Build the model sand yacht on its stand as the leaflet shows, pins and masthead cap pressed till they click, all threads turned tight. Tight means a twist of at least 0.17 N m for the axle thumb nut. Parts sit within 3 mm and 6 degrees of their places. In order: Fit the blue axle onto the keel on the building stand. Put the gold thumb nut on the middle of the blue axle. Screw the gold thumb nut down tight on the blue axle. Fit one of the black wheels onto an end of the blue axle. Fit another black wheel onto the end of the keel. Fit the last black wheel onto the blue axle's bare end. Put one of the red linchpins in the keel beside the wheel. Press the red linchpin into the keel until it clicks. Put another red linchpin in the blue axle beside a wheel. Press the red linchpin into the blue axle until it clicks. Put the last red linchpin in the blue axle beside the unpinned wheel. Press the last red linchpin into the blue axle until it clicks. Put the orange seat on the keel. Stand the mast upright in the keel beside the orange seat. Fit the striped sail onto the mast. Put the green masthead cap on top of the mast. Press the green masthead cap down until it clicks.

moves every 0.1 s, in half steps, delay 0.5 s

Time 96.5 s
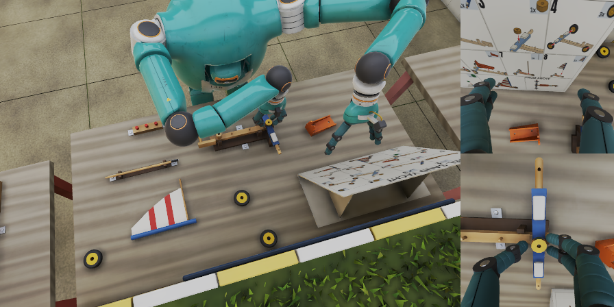C567 R530709372500600500594500533029t500476645i512522646m488522647e465658338 L585677337511591459404499473126t500575645i512426647m488426647e620629422

Rt500505500i500496500m500495500
Rt500499500i500496500m500498500
Rt500505498i500497499m500496498
Rt500516493i500489496m500488495
Rt500526487i500483492m500481491
Rt500526486i500481491m500480491
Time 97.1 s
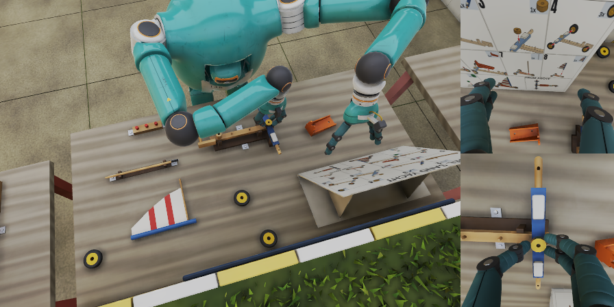C567 R530709372500600500594500533018t500482646i512517647m488517647e465658338 L585677337511591459404499473126t500575645i512426647m488426647e620629422

Rt500525487i500480492
Ri500481492m500480491
hold
hold
R500500500500508500500
R500500500500546500500
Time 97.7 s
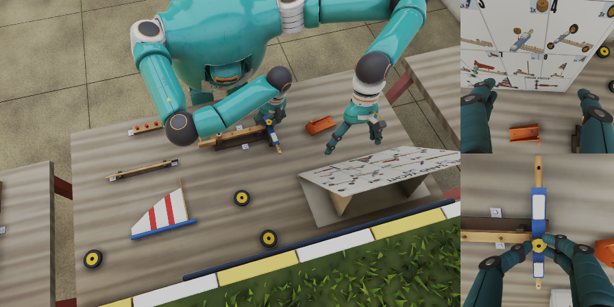C567 R530709372500600500594500533013t500485644i512515645m488515646e465658338 L585677337511591459404499473126t500575645i512426647m488426647e620629422

R500500500500586500500
R501500503499608502500
R501500503500612500500
R501500503500612500500
R502500501500612500500
R502500501500610500500
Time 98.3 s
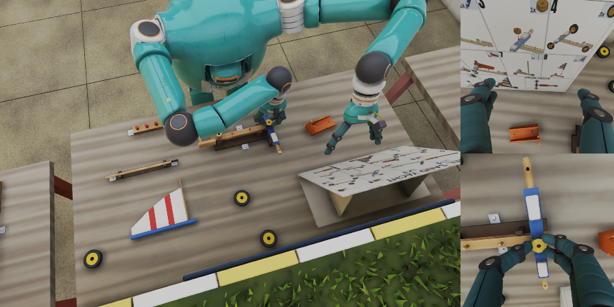C567 R530709372501600500600499501013t500485644i512515645m488515646e465658338 L585677337511591459404499473126t500575645i512426647m488426647e620629422

R502500501500612500500
R500500500500612500500
R500500500500612500500e500492500
R501500498500612500500
R503500499498612499500
